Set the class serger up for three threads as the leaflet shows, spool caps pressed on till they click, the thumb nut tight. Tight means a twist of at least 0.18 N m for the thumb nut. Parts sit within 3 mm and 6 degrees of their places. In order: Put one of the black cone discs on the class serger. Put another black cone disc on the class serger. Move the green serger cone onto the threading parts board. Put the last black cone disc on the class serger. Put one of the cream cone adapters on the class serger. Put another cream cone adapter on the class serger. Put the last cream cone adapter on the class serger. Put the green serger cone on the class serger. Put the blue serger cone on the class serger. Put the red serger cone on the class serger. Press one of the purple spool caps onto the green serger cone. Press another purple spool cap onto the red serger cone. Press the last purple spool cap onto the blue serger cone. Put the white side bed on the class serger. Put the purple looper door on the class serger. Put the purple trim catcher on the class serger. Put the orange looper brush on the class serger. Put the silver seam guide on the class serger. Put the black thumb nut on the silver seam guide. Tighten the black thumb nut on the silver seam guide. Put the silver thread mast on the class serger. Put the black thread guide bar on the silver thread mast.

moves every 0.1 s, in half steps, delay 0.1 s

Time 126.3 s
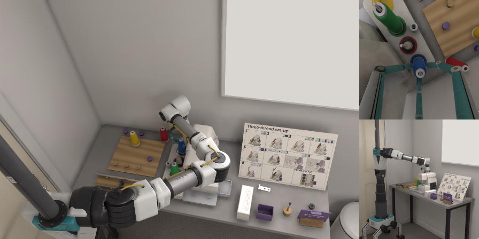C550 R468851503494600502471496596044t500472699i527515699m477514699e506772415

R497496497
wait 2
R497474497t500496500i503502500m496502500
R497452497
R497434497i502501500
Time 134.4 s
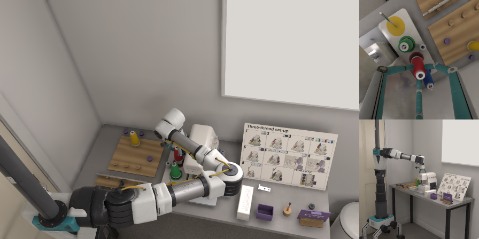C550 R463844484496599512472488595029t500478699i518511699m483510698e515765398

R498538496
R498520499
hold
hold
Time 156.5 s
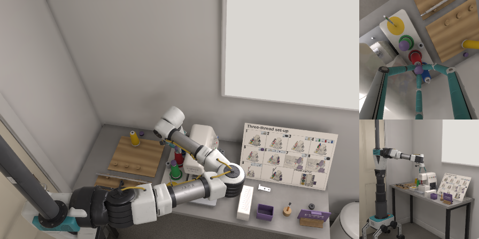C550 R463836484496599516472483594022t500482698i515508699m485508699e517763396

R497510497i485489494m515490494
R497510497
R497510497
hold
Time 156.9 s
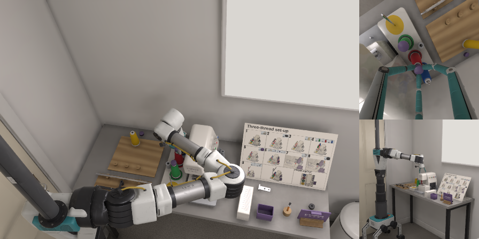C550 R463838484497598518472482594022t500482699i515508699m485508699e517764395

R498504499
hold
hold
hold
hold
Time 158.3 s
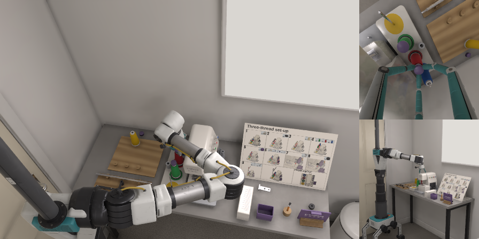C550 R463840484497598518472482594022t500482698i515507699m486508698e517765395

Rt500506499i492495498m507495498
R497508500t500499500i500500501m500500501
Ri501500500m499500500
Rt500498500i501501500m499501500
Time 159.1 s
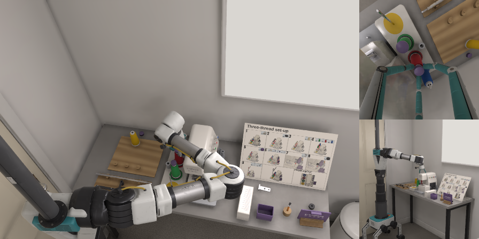C550 R463842484497598518472482594029t500478699i518509699m482510698e516766395

R497484497t500503501i496499501m503499501
R497464497t500503501i496499501m503499501
R489442507499506502500t500504501i496499501
R475428518497512500500t500501500i498499499
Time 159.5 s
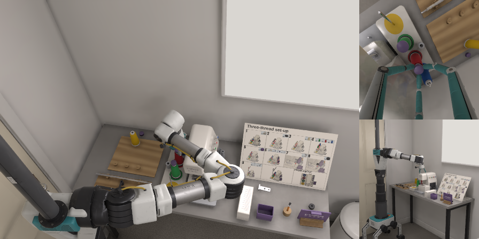C550 R463839484497598518472482594027t500478700i517509700m484509699e517765395

R449440541494520501500t500506498i493496497m506497498
R421470562492526501500t500509497i489493496m511494496e451516605
R399506577490534500500t500509497i489494496m511494496e429536625
R384534583490542500500t500497501i504502502m497502502e413542633
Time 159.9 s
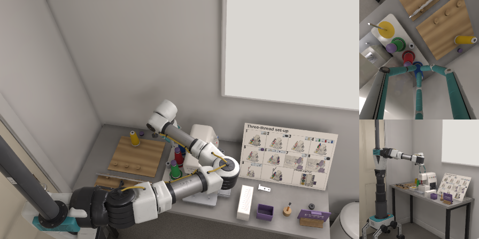C550 R455831491498599515483485597008t500487697i507504697m492505697e513766405

R378558584488548498500t500496503i508505504m492504504
R381572584490550497500i508505503m493504503
R387582586490550497500
R395590588491550495500
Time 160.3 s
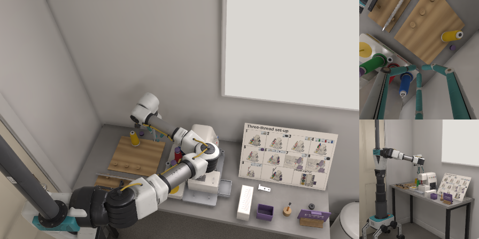C550 R436841505501600508510492599019t500484700i514508700m486508700e496773427

R403594591493548497500
R410598592494544495500
R424594585495538496500
R439584572498530496500
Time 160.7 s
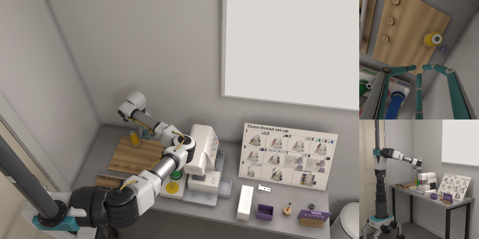C550 R420857520505600500536498593019t500484700i514508700m486508700e473782443

R458568551500520497500
R476554530501512498500
R490538512
hold
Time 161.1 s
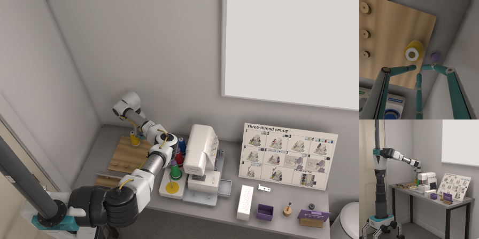C550 R414868529506600498547499588019t500484700i514508700m486508700e455786450

R500506500
hold
hold
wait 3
R500498497
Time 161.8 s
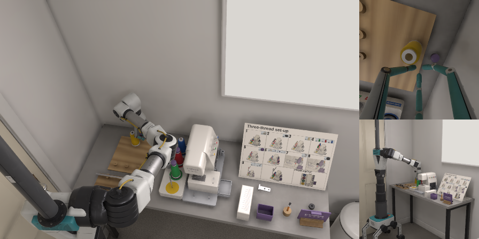C550 R414870529506600499547498588019t500484700i514508700m486508700e454787450

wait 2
Ri505503500
Ri509505502
Ri509505502
Ri509505502
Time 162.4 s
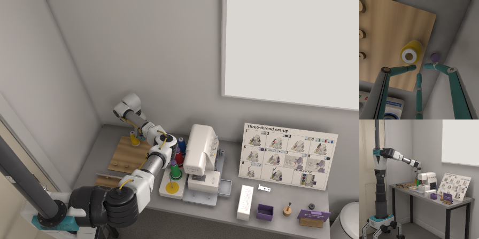C550 R414870529506600499547498588025t500484700i521512701m486508700e454787450

R498496499i508505501
Ri507504501
Ri507504500
Ri506503500
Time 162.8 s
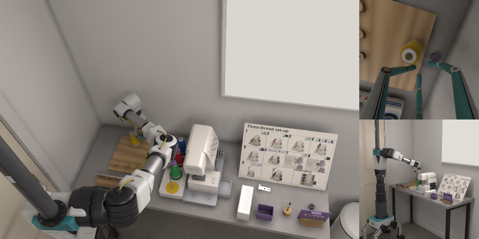C550 R414870529506600499547498588032t500484700i531518702m486508700e454787450

Ri506503500
Ri506503500
Ri505503500
Ri505503499
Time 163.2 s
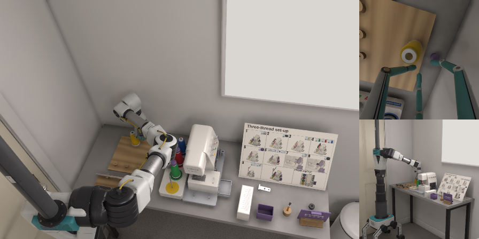C550 R414870529506600499547498588038t500484700i538522702m486508700e454787450

Ri505503499
Ri505503499
Ri506504499
Ri506504499
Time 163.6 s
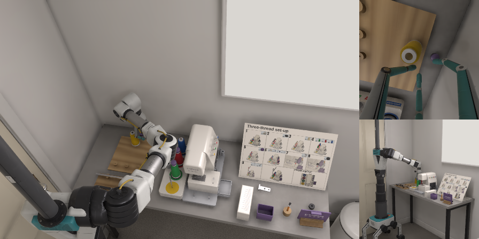C550 R414870529506600499547498588043t500484700i544525701m486508700e454787450

Ri506503499
Ri505503499
hold
hold
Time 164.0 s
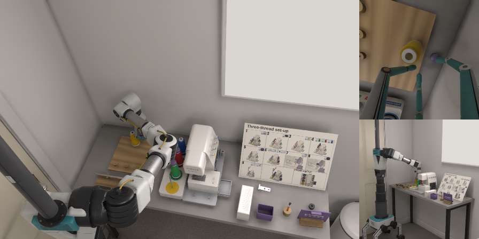C550 R414870529506600499547498588048t500484700i552530700m486508700e454787450

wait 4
R498500499
R500504497
R500510497e496498502
R498512496
R500512497
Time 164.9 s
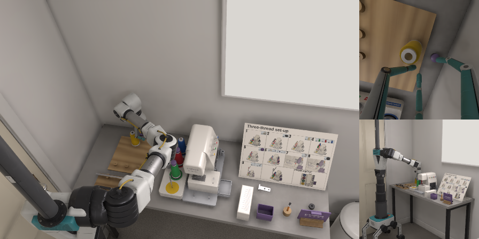C550 R414871529506600499547498588049t500484700i552530700m486508700e454787450

R498512496
R498512499
R498514499
R498512499
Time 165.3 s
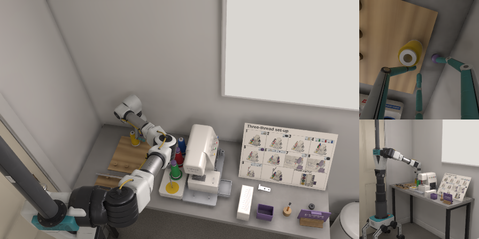C550 R414874529506600499547498588049t500484700i552530700m486508700e454788450

R498496496
hold
hold
hold
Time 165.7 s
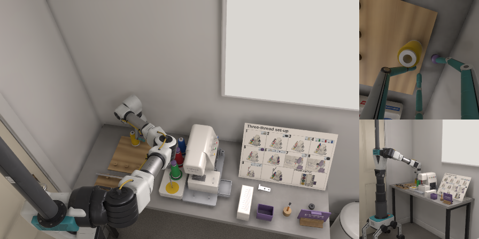C550 R414874529506600499547498588048t500484700i552530699m486508700e454788449

hold
hold
R508498496
R522500492
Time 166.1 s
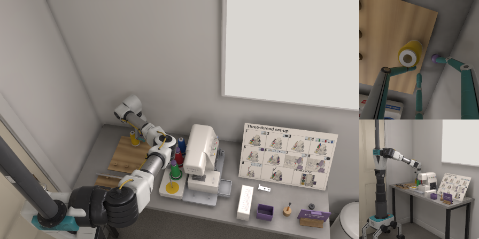C550 R414874529506600499547498588049t500484700i552530700m486508700e454788450

R534502489
R541504487
R534504489
Ri499500501
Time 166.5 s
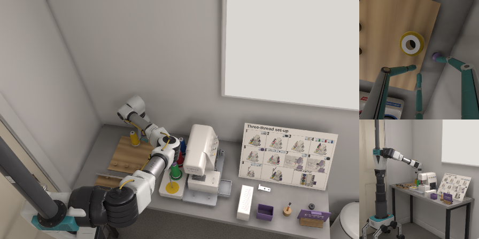C550 R419874528506600499547498588050t500484700i555530699m486508700e458788448

hold
hold
Ri498500500
hold
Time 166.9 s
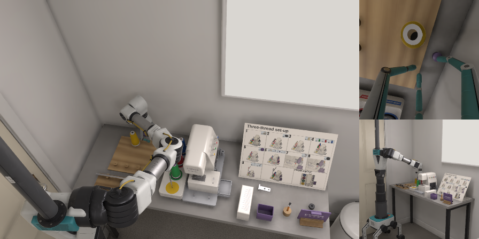C550 R421874527505600500547498588051t500484700i555531700m486508700e460788447

hold
R498492496
R498482496
R500474497
R498468499
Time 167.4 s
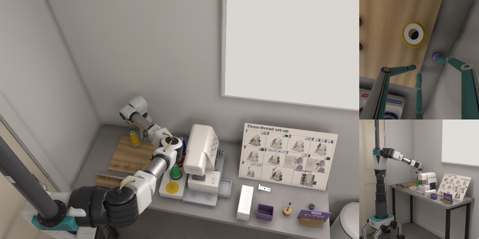C550 R421873527506600499547498588050t500484700i554530699m486508700e460788447

R498476499i500501500
hold
R497494497
hold
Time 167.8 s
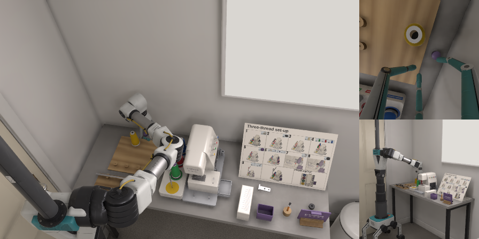C550 R421870527506600499547498588050t500484700i554531699m486508700e461787447

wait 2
Ri491495500
hold
Ri491495500
Ri491495500
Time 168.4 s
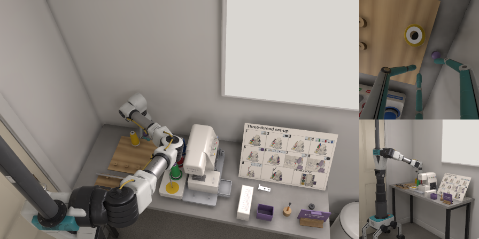C550 R421870527506600499547498588044t500484700i546527699m486508700e461787447

Ri492495500
Ri493496500
Ri493496500
Ri494496500
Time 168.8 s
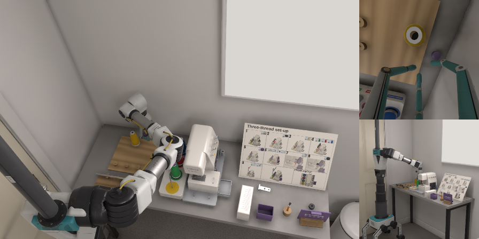C550 R421870527506600499547498588037t500484700i536521699m486508700e461787447

Ri494496500
Ri494496500
Ri494497500
hold
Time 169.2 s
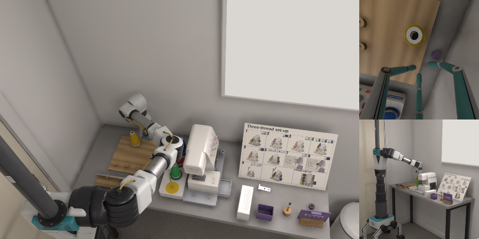C550 R421870527506600499547498588030t500484700i529516699m486508700e461787447

hold
Ri499499500
R495492503503496500500t500492500i495497500m493504500
R487482516506490499500
R478476531513480500500
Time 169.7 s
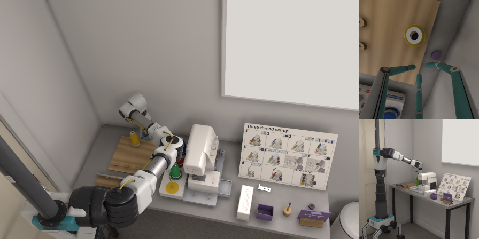C550 R421869528506600499546498589032t500479700i523513699m482510700e461787447

R465474543518470499500
R460486550523466498500
R457500547521468496500
R464518538517474498500
